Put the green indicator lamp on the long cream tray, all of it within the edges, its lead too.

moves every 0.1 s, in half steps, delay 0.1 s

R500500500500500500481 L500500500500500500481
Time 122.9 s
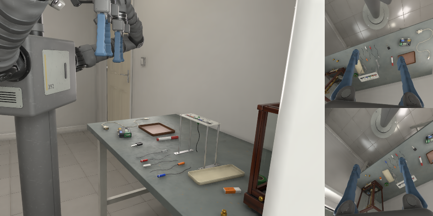C512 R454499448500600500493500600124e440460370 L453505514500600500493500600124e462475590

R505506505504504502500 L506504501498494502500
R515516512509510505462 L516512502494486501462
R529532524519520510500 L536524504485472504500
R546550536528530516460 L554538505477458505460
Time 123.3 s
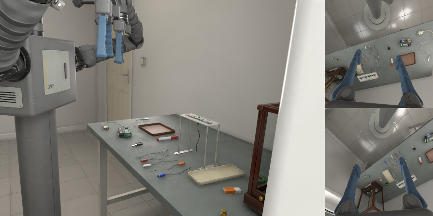C512 R455500449499600503496497600117e441462369 L454506515500600498488502599095e462476591

R563566546538540521462 L572548507471442509500
R576578556547548524465 L586556508467432508479
R583584560551552524500 L594562509465426510500
R587588565553556527481 L596564510463424510478
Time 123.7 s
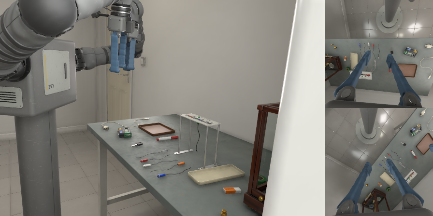C512 R465511456490596525519477595049e448477367 L466514515498598481458516589048e460489599

R589588565555556527500 L598564510461422509500
R589588565555556527500 L598564510461422509500e450598550
R589588563555558527500 L600564510461420509500
R591586563555558527500 L600564510463422510500
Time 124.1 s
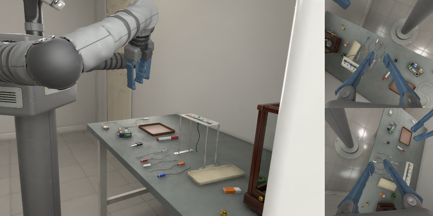C512 R479525467489583555551457574030e451502363 L482524517505592461423528558030e453505608

R593586564555558527500 L600564510463422510500
R593586564555558527500 L599562512463422508500
R593586562555558527500 L599562512461420507500
R593586562555558525500e454658533 L601562512461420507500
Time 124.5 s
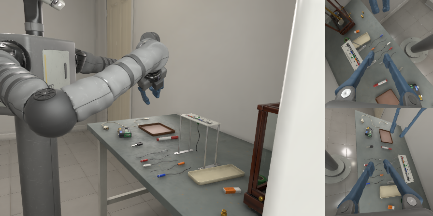C512 R494539477499561579577450539030e448527363 L498534519520583448406530513030e445518614

R593586560555558525500 L601562512461422507500
R593586560555558525500 L601562512461422507500
R596586558555558527500 L601562514461422509500
R596586558555558527500 L601562514461422509500
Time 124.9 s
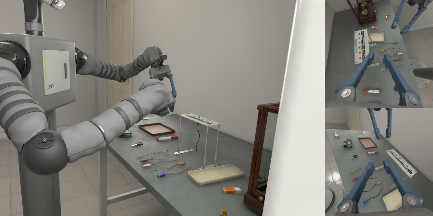C512 R511555488522533592591459493030e439557373 L517546521542571444411521459030e437529616

R596586556555558527500 L595558514463426508500e495570477
R594586556555558525500 L587554513467432506500
R588582551551556524500 L571544511473442505500
R581574546546552522500 L553534509479456504500
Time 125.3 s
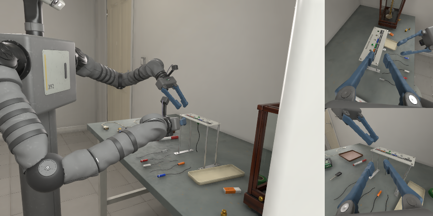C512 R525567496544513589589478460030e433572385 L530554523557564450430507429030e437537613

R566562536536542518500 L534520504488472503500
R549546528527532513500
R532530518517522508500 L506504499498494500500
hold
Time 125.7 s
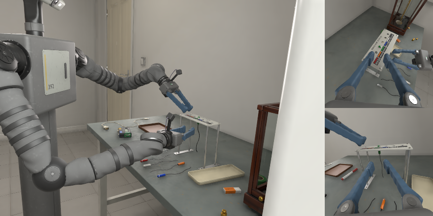C512 R536577502562501578578499438030e425584406 L536558524564562455442500418030e438543610

L500500498
hold
hold
R502500502
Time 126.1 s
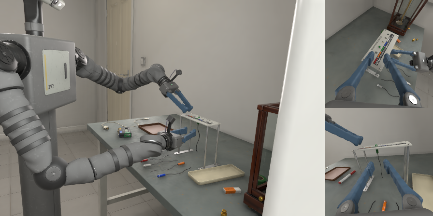C512 R537578503564500577577500436030e424585408 L536558524564562455443500418030e438543610

R507500509 L509502493
R516500520500500500497 L516506488
R530500536 L524508481
R541500547500500500492 L527510479
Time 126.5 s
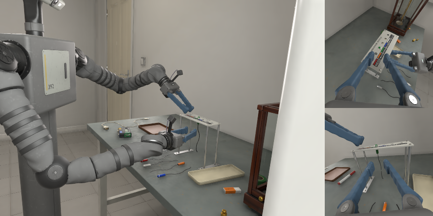C512 R538578504564500577577500436030e425584409 L537558523564562455443500418030e439544609

R548498554 L529508479
R548500554 L524508481
R539500545 L516504488
R528502536
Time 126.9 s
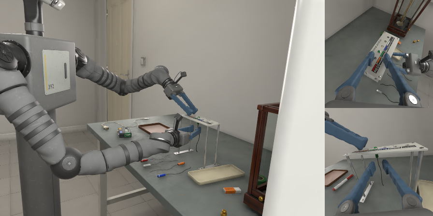C512 R545577513564500577577500436022e431581418 L541560519564562455442500418030e443546605

R517502522 L502500498
R511502511500500500497
hold
R502500500
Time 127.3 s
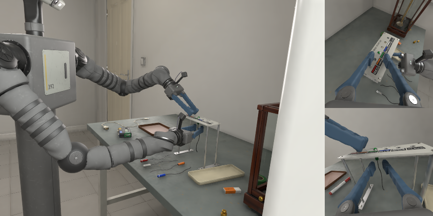C512 R548578516564500577577500436022e434579424 L542560519564562455443500418030e444546604

hold
R500498500500500500481
R500500500
hold
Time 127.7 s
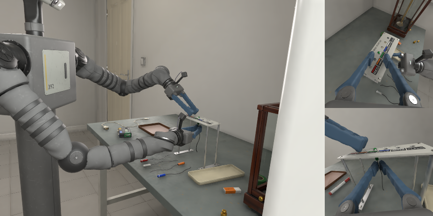C512 R548578517564500577577500436001e435579424 L542560519564562455443500418030e444546604

hold
R500498500
R500490500
R500480500
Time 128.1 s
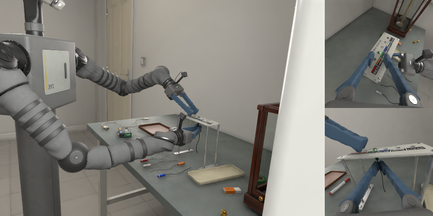C512 R548578517564500577577500436000e435579424 L542560519564562455443500418030e443546604

R500470500
R500468500e510494487
R500472500e507496491
R500480500
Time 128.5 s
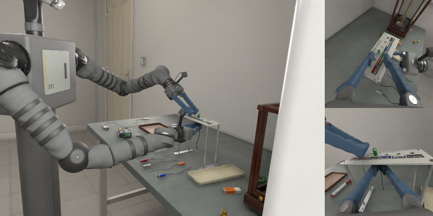C512 R548573517564500577577500436000e436578422 L542560519564562455443500418030e443546604

R500488500
hold
hold
hold
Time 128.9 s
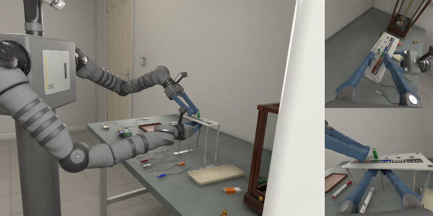C512 R548571517564500577577500436000e437577421 L542560519564562455443500418030e443546604

hold
hold
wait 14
L502500498
L515500490
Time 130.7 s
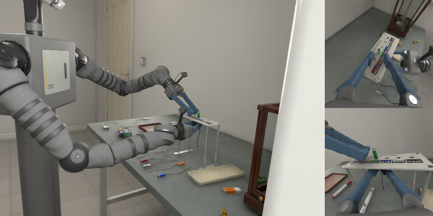C512 R548571517564500577577500436000e437577421 L542560519564562455443500418030e443546604

L528502481500500500493
L535502478
L531502480
L520500488
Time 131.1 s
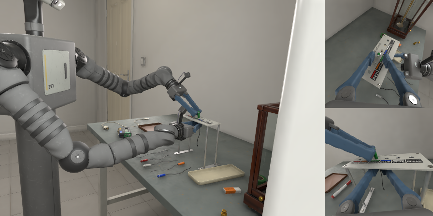C512 R548571517564500577577500436000e437577421 L547560516564562455442500418023e448547600

L511502493500500500477
hold
L502500498
hold
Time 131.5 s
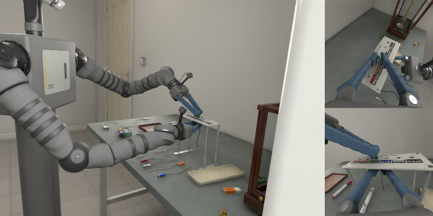C512 R548571517564500577577500436000e437577421 L548560515564562455442500418008e449547599

R500500500500500500520
hold
hold
hold
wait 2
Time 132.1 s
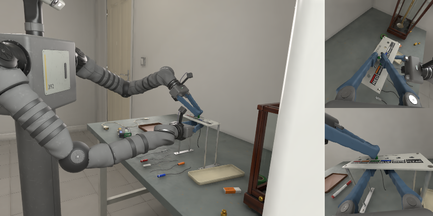C512 R548571517564500577577500436020e437577421 L548560515564562455442500418008e449547599

R498502498500500500510 L502496500
R491504489 L502484500
R481508476 L502468500
R463512455 L502442500
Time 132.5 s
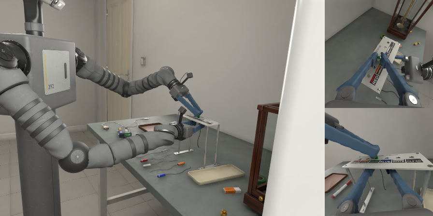C512 R548571516564500577577500436030e436577421 L548560515564562455442499418008e449547599

R447514437 L498428500
R435514424 L500404500
R428508415500500500500 L500388500
R426506412 L500376500
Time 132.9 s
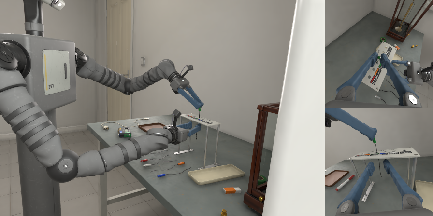C512 R540574506565500576576500435030e427583408 L548547515564561455443500418008e453540599

R424504410 L500372496
R429504407500502500500 L502374484506506499500
R434504399500504500500 L506380466510516499500
R445502387500508500500 L512404433520532498500
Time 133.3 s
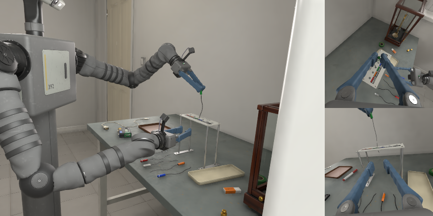C512 R528575491565500576576500435030e414587395 L548526514564562454441501419008e461528596

R455502376500510500500 L518430405529546497500
R466498369502514498500e421496424 L523458380537558496500
R472498364502518498500 L524476372539562495500
R474498364500520498500 L523490374541564495500
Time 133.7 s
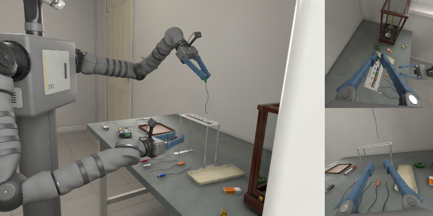C512 R521575473569501572572500431030e404587385 L551516501554568450426511434008e470518587

R477500360500520500500 L520502382541564495500
R477500360500520500500 L517516393541564495500
R477500360500520500500 L515532407541564495500e535442379
R476500362500520500500 L513550425541564495500
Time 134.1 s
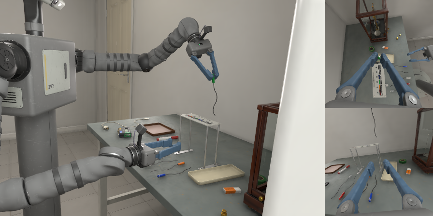C512 R517575451577500564564500423030e391585374 L554515481537578451408525469008e480504567

R476498364500520500500 L509566439541564497500
R479498373500518500500 L508582455541564497500
R481498389500516498500 L504596466541566495500
R486500414500512498500 L502610480541566495500
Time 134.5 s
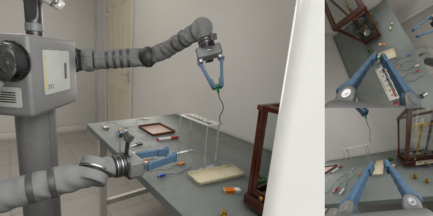C512 R513575429583501555555500417030e380579364 L556525470522588459405529510008e483498549

R491500440500510498500 L501622492541566495500
R494500465 L500630500543564495500
R498500484 L500634504543564495500
L498636504543564495500
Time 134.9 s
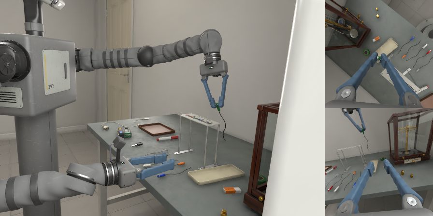C512 R511575417587500550550500413030e373578363 L556544468512596474417524550008e484498535

L500634504541564497500
L499622506539560497500
L500608504535552496500
L502582504527540497500
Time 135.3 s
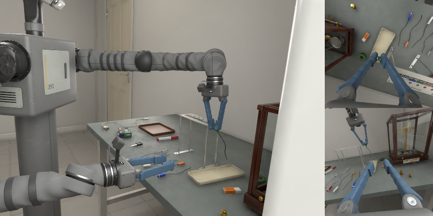C512 R511575416587500550550500413030e373578363 L556566468508599493441511580008e482504521

L500560502518530498500
L500534500
L500516500506508499500
hold
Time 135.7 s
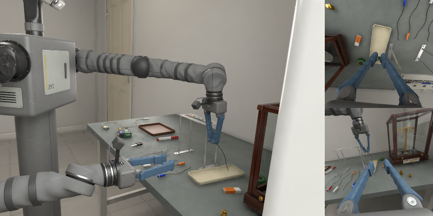C512 R511575416587500550550500413030e373578363 L556578469509600503458501591008e480509511

hold
hold
hold
L496512498500500496500
L491528495503500492500
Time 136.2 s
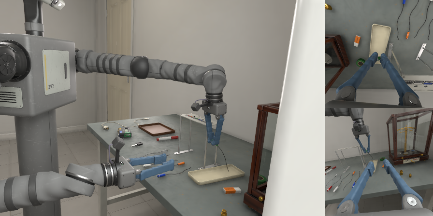C512 R511575416587500550550500413030e373578363 L556578469509599505459500591008e479509510

L483552494506500485500e516532564
L475568491509500479500e512544566
L469584486511500475500
L466592484511500473500
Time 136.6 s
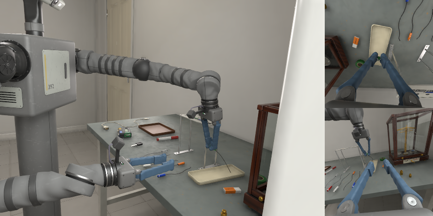C512 R511575416587500550550500413030e373578363 L553587468518598509459500591008e482515521

L466596484511500473500
L467592486509502475500
L475582491506502481500e494534499
L483570494
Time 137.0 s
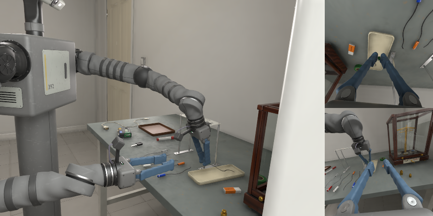C512 R511575416587500550550500413030e373578363 L548600465531594514459500591008e481522523

L490554497503500494500
L494542497
L498526498
hold
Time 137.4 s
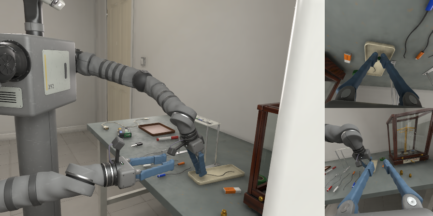C512 R511575416587500550550500413030e373578363 L546610465536592516459500591008e480526522

L500504500
hold
hold
L500500500500500500522
hold
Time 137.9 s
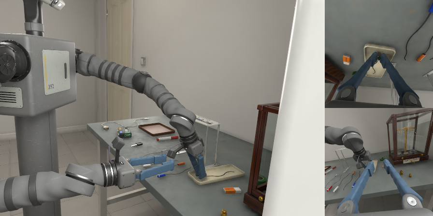C512 R511575416587500550550500413030e373578363 L546612464536592516459500591008e480527521

hold
hold
hold
hold
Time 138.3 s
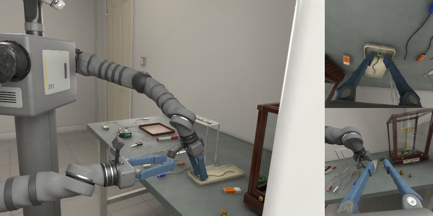C512 R511575416587500550550500413030e373578363 L546612464536592516459500591030e480527521

L500492500
L500478500
L496454498
L487430494
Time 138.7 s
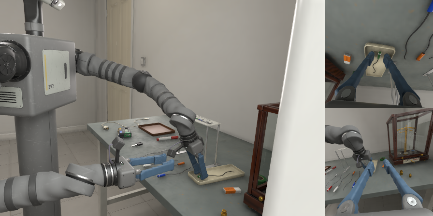C512 R511575416587500550550500413030e373578363 L546610464536592516459500591030e480526522

L471410486
L454396480
L446394477
L446400477
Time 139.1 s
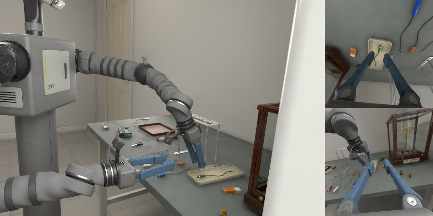C512 R511575416587500550550500413030e373578363 L541596462536592516459501591030e482517525

L454418480e503448504
L465438486
L477460489
hold
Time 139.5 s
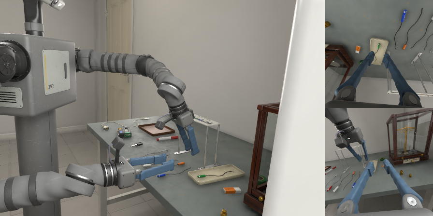C512 R511575416587500550550500413030e373578363 L534582459536592516459501591030e483508526

hold
hold
hold
hold
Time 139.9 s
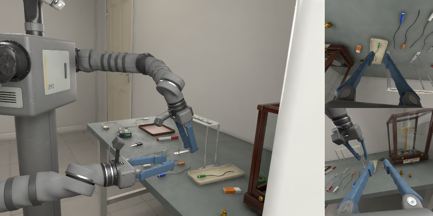C512 R511575416587500550550500413030e373578363 L533581459536592516459500591030e483506526

hold
hold
hold
hold
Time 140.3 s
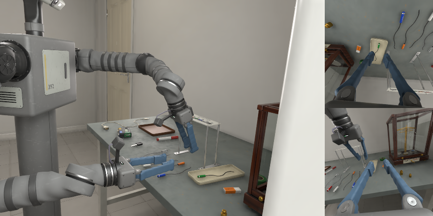C512 R511575416587500550550500413030e373578363 L533581459536592516459500591030e483506526

hold
hold
hold
hold
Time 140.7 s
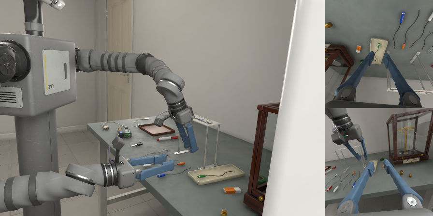C512 R511575416587500550550500413030e373578363 L533581459536592516459500591030e483506526

done
